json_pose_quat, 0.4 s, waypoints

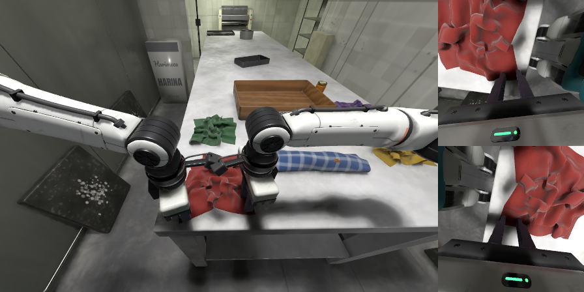R 339 -81 19, -1 -1 -100, 99 15 -1, 30. L 312 94 20, 0 0 -100, -95 -31 0, 30. Base. Head 0 45. Camera 152 0 429, 71 0 -71, 0 -100 0
{"right": {"position": [0.339, -0.081, 0.019], "rotation": [0.000, 0.652, 0.758, -0.006], "gripper": 0.030}, "left": {"position": [0.312, 0.094, 0.020], "rotation": [0.002, 0.811, -0.585, 0.000], "gripper": 0.030}, "base": [0.000, 0.000, 0.000], "head": [-0.001, 0.783]}

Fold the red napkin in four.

{"right": {"position": [0.339, -0.081, 0.016], "rotation": [0.000, 0.653, 0.757, -0.003]}, "left": {"position": [0.312, 0.094, 0.017], "rotation": [0.002, 0.811, -0.586, 0.001]}, "head": [-0.003, 0.783]}
